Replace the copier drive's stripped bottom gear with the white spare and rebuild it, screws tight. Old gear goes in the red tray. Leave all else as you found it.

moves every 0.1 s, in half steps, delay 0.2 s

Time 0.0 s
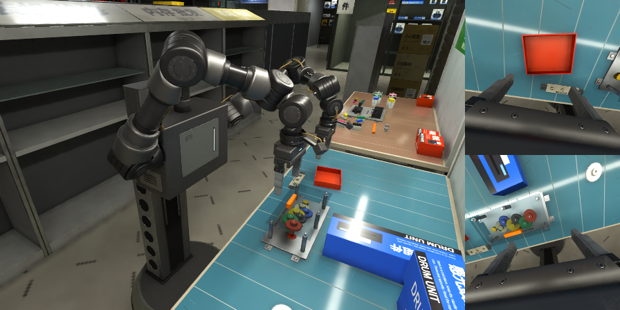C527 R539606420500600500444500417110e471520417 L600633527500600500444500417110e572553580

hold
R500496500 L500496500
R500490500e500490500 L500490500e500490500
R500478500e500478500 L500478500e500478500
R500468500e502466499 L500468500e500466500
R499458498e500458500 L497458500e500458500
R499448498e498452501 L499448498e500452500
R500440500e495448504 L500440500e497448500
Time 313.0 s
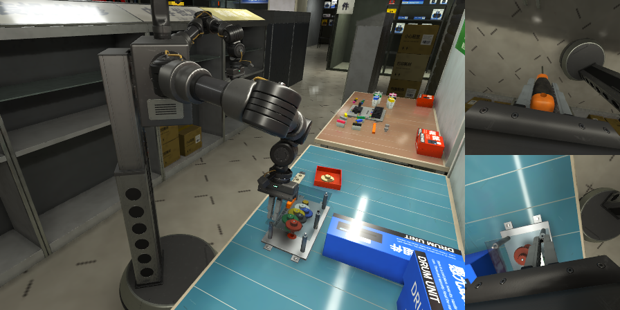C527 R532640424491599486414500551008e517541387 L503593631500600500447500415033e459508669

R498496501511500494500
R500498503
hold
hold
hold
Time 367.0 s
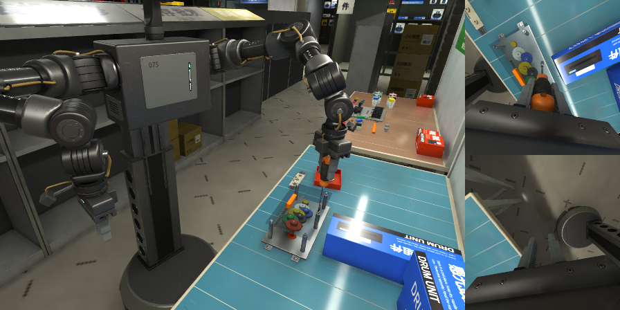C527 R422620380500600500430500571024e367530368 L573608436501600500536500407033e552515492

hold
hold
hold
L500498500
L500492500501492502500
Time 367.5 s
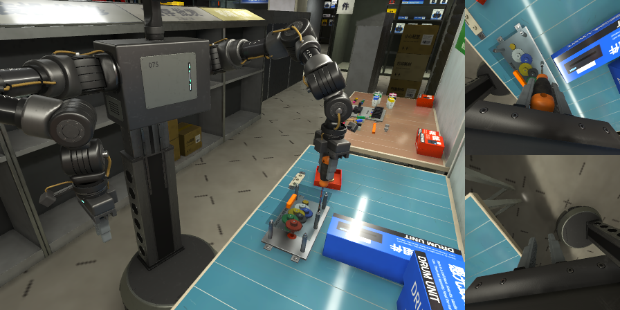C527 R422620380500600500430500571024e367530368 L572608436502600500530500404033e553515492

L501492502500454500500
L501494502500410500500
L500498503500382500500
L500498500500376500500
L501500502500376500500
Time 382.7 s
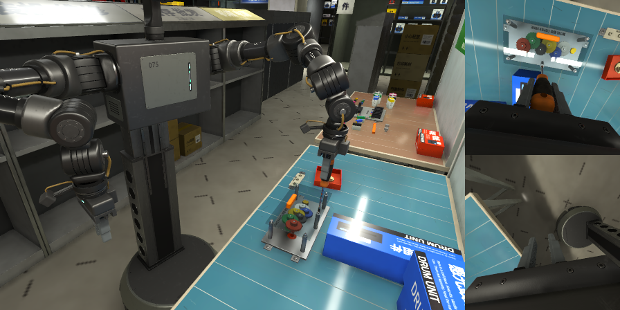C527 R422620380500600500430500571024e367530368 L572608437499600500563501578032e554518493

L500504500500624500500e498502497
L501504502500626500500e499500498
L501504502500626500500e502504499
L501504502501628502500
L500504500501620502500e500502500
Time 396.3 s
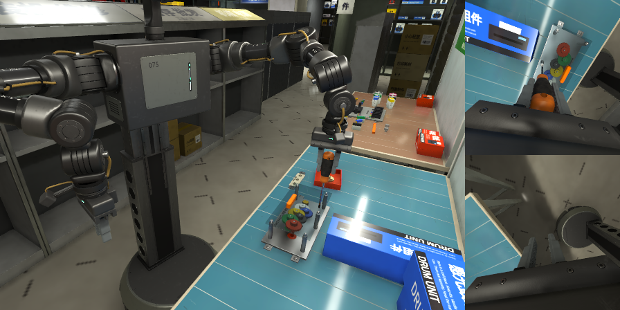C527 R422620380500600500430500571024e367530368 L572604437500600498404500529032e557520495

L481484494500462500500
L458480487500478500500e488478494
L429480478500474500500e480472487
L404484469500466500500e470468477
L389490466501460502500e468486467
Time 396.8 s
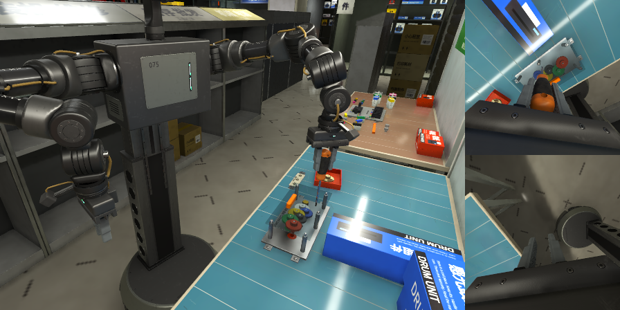C527 R422620380500600500430500571024e367530368 L569602435501600498401500483032e555518495

L384496462501458502500e464496462
L385500464500458503500e462498459
L403502468498462501500e458492461
L422502473500470500500e463496468
L451508484500482500500e478506477
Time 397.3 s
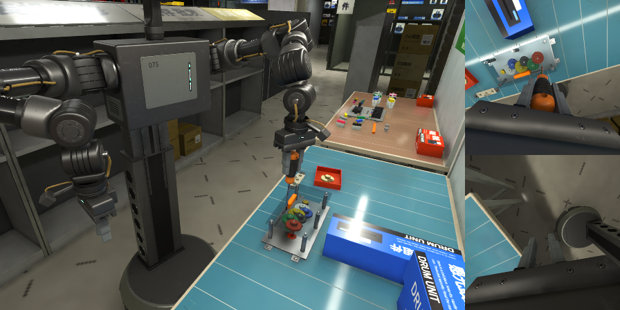C527 R422620380500600500430500571024e367530368 L541600426501600499414500450032e547514487

L476510491500490500500e490510487
Le498504497
L502504499
hold
hold
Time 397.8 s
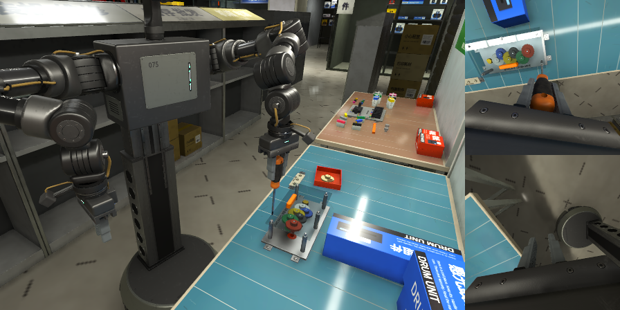C527 R422620380500600500430500571024e367530368 L532601423501600499420500440032e542514482

hold
L500500500500528500500
L501502502500556500500
L501502502500574500500
L500502500498572501500
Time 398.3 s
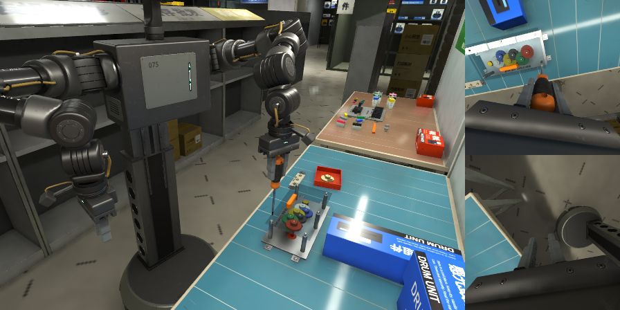C527 R422620380500600500430500571024e367530368 L532602423501600499417500444032e542514482

L498504501500554500500
L500506503500536500500
L500508503500532500500
L500510503498536501500e500492503
L498512504498540501500
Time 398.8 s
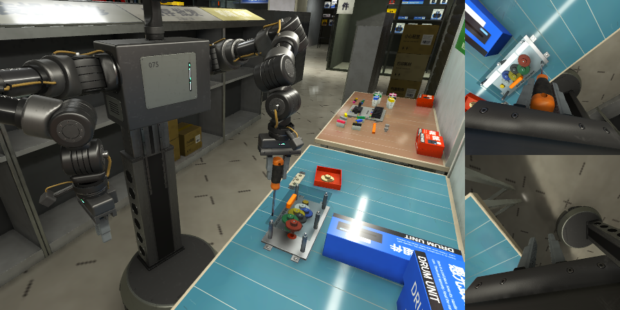C527 R422620380500600500430500571024e367530368 L532603423500600499400500493032e541512482

L498512504499536498500
L500514503499524498500
L501514502500510500500
L500514500
L500510500500508500500
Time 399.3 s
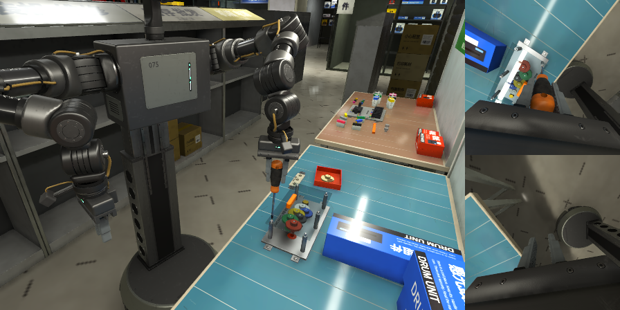C527 R422620380500600500430500571024e367530368 L532606424500600498402500520032e541512482

L498506501500544500500
L500502503500584500500
L500502503500610500500e484478495
L501502502500616500500e486484495
L501502502500616500500e494498495
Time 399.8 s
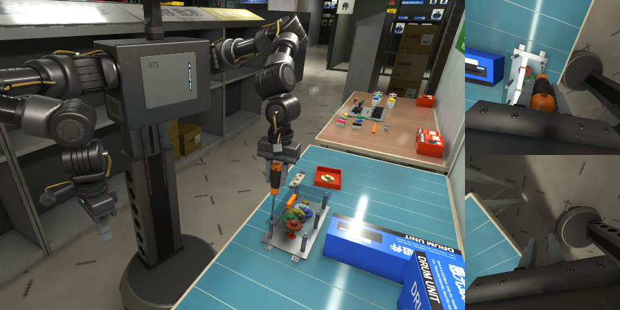C527 R422620380500600500430500571024e367530368 L532608424499600498415500553032e541512482

L501502502500614500500
L501502502500616500500e496502495
L501502502500616500500e496504495
L500502500499616498500
L501502502499616498500e494500495
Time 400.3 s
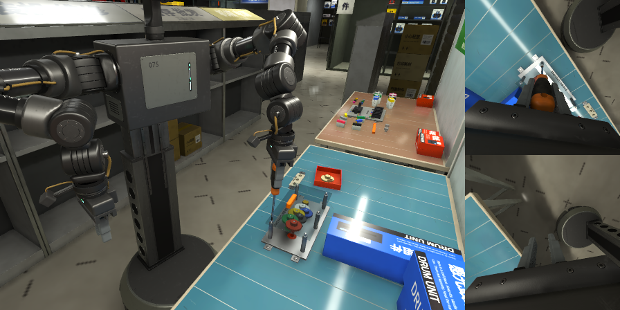C527 R422620380500600500430500571024e367530368 L532608424497600500496500600032e539509481

L500502500499616498500e496504495
L503502500500616500500e499508496
L503502500500616500500e496504495
L503502500500616500500e498502497
L500502500500616500500e495500496
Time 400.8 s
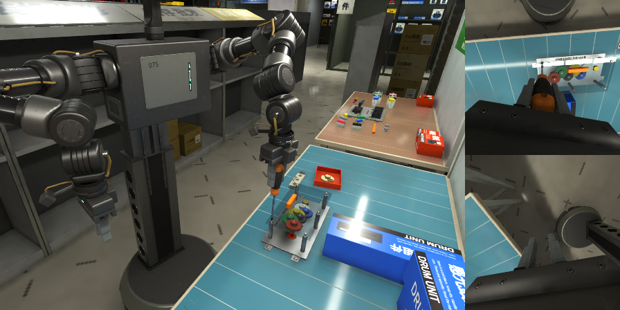C527 R422620380500600500430500571024e367530368 L532608424499600502580500559032e538510480

L502502499500616500500e498504497
L502502499500616500500e499502498
L502502499500616500500e499502498
L500502500500616500500e498496501
L500502500500616500500e500496503
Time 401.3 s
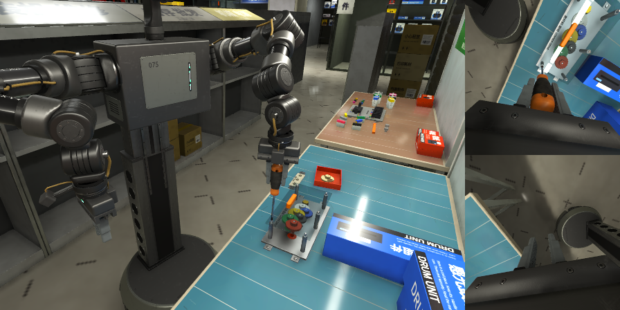C527 R422620380500600500430500571024e367530368 L532608424500600502594500467032e537510479

L500502500500616500500e501500502
L500502500500614500500e504502502
L500502500500616500500
L500502500500608500500
L500502500500572500500
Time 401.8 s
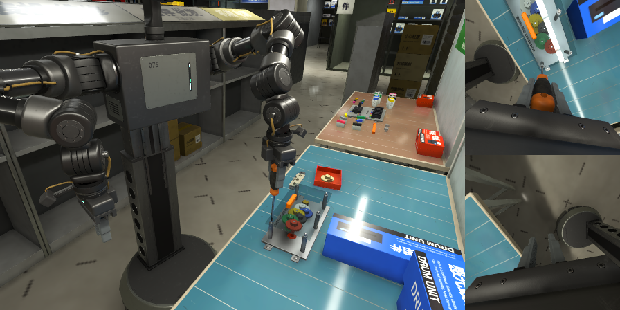C527 R422620380500600500430500571024e367530368 L532608424502600501526500403032e537509480

L500502500500532500500
hold
hold
L500502500500500500500
hold
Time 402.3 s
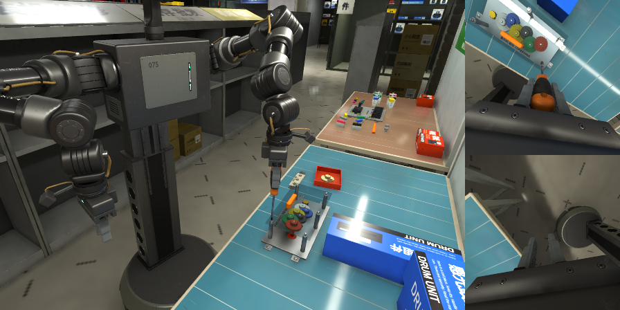C527 R422620380500600500430500571024e367530368 L532608424502600500484500401032e535507480

L500498500
L500494500
L500490500500474500500
L501492502500430500500
L501496502500392500500
L501498502500378500500
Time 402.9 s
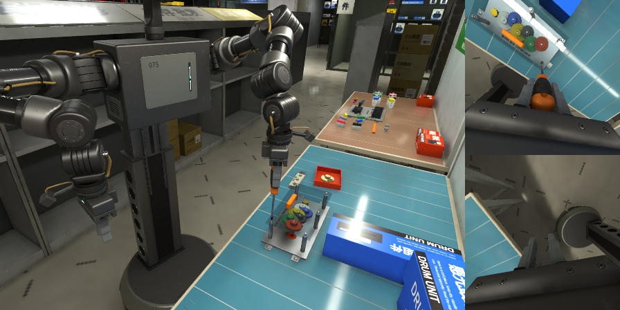C527 R422620380500600500430500571024e367530368 L532607424502600500494500400032e535506480

L502500499500374500500
L501500502500376500500
L498500501500376500500
L500498503500376500500
L501500502500376500500e511522502
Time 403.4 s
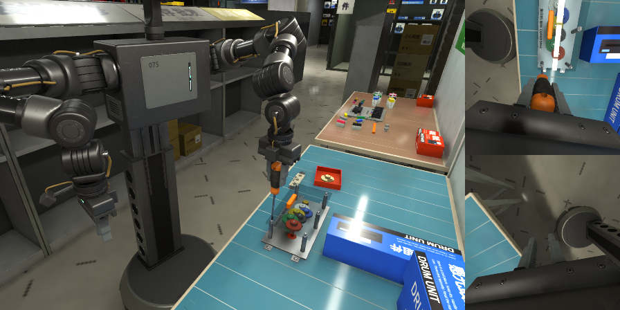C527 R422620380500600500430500571024e367530368 L532607424501600502575500434032e539513480

L501500502500376500500e507510502
L497498500500376500500e505504504
L497498500500374500500e505504504
L498500501500376500500e505502504
L500500503500376500500e505500504
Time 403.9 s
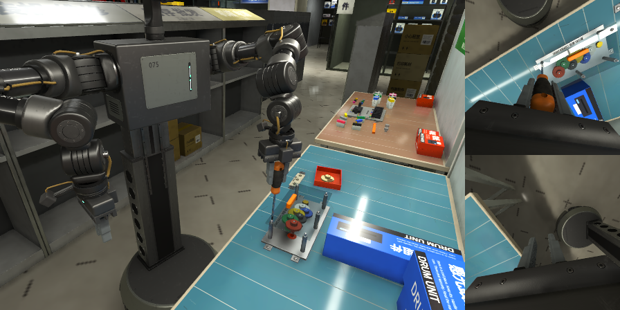C527 R422620380500600500430500571024e367530368 L532606424499600502591500542032e542517481

L498500501500376500500e506502505
L500498500500374500500e505502504
L500500500501376502500e505504504
L500498500501374502500e505502504
L497500500500376500500e505504504
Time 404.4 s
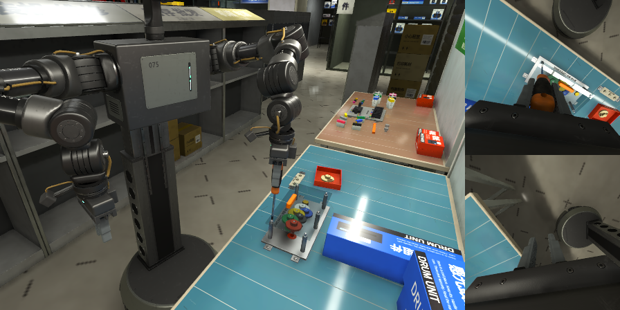C527 R422620380500600500430500571024e367530368 L532606424498600500509500600032e543518482

L498500501500374500500e502496503
L498500501500376500500e501498502
L500498500500374500500e500498500
L499498498500400500500
L500500500500446500500
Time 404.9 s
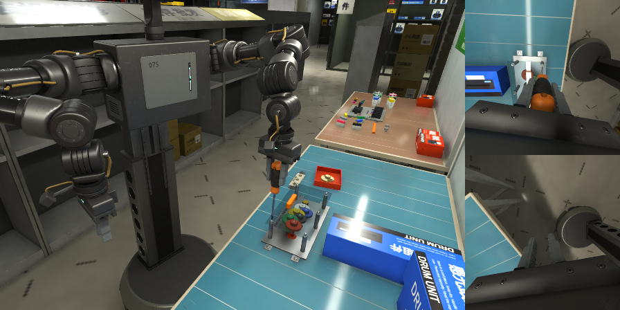C527 R422620380500600500430500571024e367530368 L532607424499600498425500566032e544518483

L501500502500482500500
hold
L500498500
hold
hold
hold
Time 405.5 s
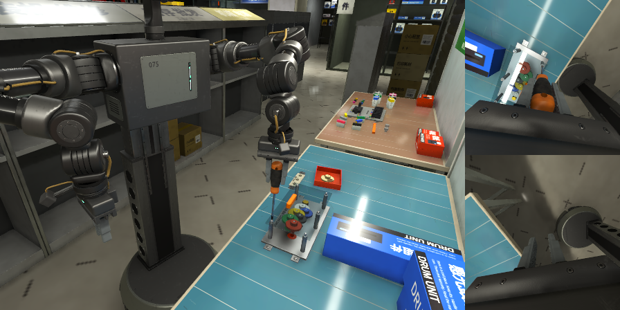C527 R422620380500600500430500571024e367530368 L532607424500600498404500527032e545519483

L500498500
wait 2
L498506501500482500500e496494498
L498512501500476500500
L498510501500520500500e493488498
L498504501500578500500e494488499
L500502503500616500500
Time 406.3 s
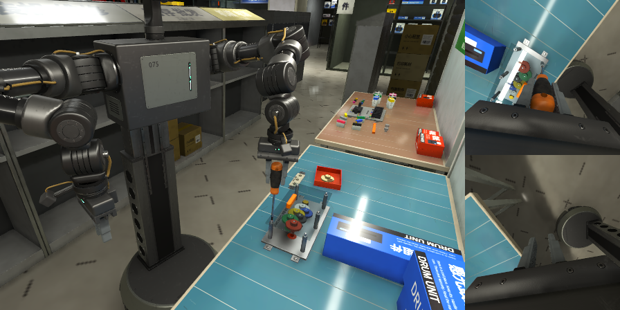C527 R422620380500600500430500571024e367530368 L532607424500600498402500518032e544519482

L501502502500624500500
L501502502500626500500
L501502502500626500500e478470491
L501502502500626500500
L501502502500626497500
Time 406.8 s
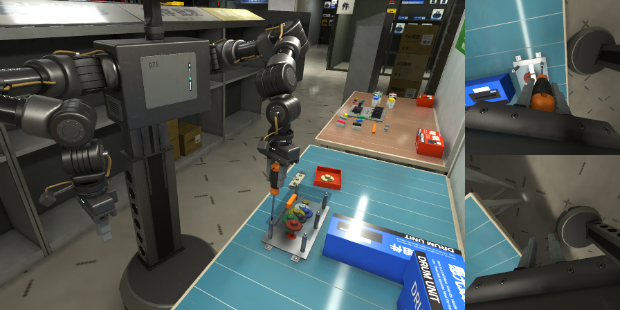C527 R422620380500600500430500571024e367530368 L532608424498600498439500579032e542514482

L500502500500624497500e484492492
L502502499499624498500e492502493
L504502499500624500500e496506495
L503502500498624501500e496502495
L502502499498624501500e498504497
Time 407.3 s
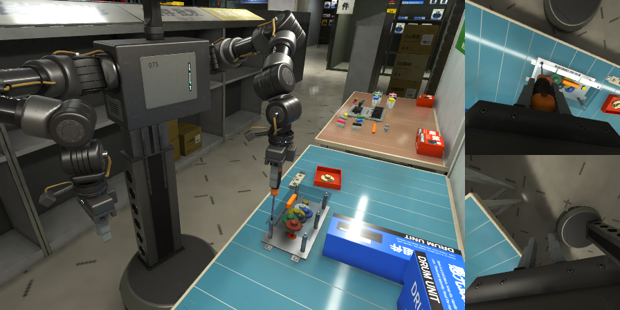C527 R422620380500600500430500571024e367530368 L532608424498600501549500587032e538510480

L502502499497624500500e499506496
L500502497500624500500e498504497
L500502497498624501500e499500498
L500502500498626501500e500498500
L500502500498626501500e501498502
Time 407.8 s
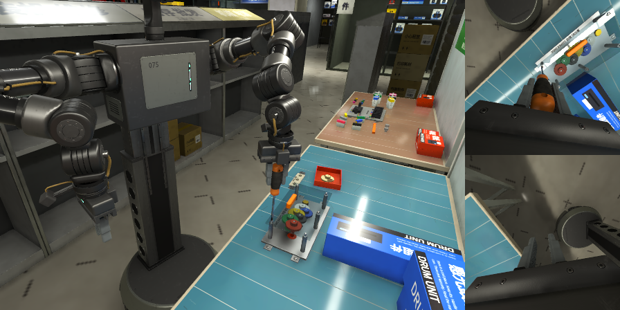C527 R422620380500600500430500571024e367530368 L532608424500600503600500502032e537510479

L500502500498624501500e501498502
L499502498500624500500e503502500
L499502498500624500500
L499502498500618500500e504502502
L500502500501580502500
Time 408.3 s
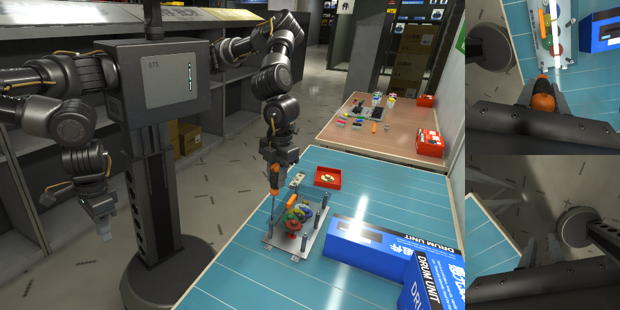C527 R422620380500600500430500571024e367530368 L532608424502600501561500421032e537509479

hold
hold
hold
L498496501
L498492501500492500500
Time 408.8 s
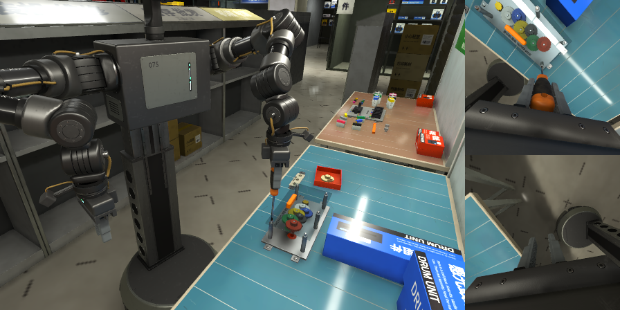C527 R422620380500600500430500571024e367530368 L532608424502600500499500400032e537509480

L500490500500454500500
L501494502500410500500
L501498502500382500500
L501500502500376500500
L500500500500374500500
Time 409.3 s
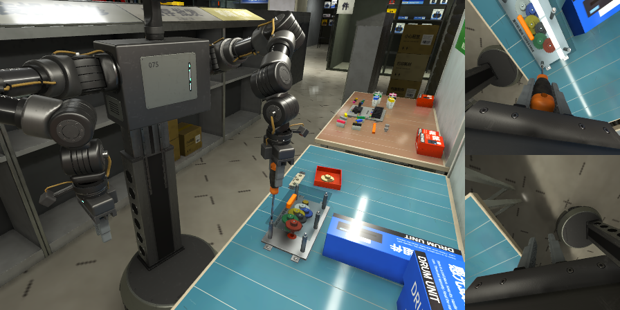C527 R422620380500600500430500571024e367530368 L532607424502600501536500407032e538510480

L500500500500376500500
L500498500500374500500
L500500503500374500500e508510504
L500500503500374500500e505502504
L498500501500378500500e504502502
